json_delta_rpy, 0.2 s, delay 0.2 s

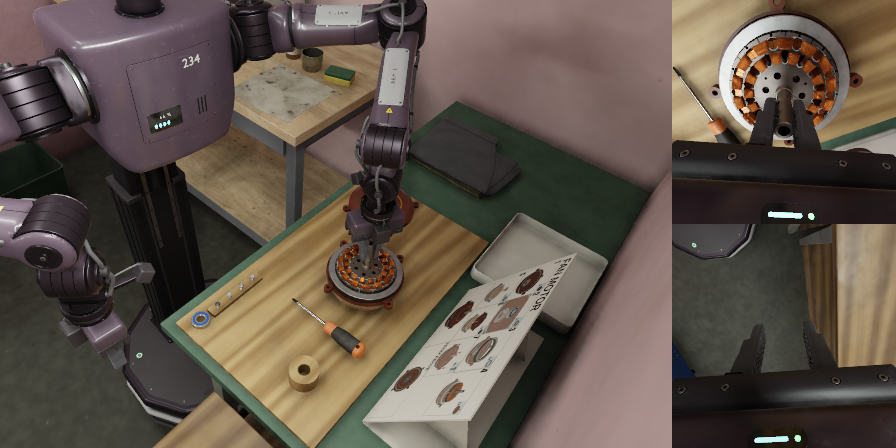R 360 -308 174, 0 0 -100, 100 0 0, 39. L 473 208 126, 0 0 -100, 42 91 0, 17. Base. Camera 865 -372 924, -45 53 -72, 70 71 8

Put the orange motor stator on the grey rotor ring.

{"left": {"position": {"x": 0.2, "y": -0.1, "z": -5.8}, "grip": 0.00}}
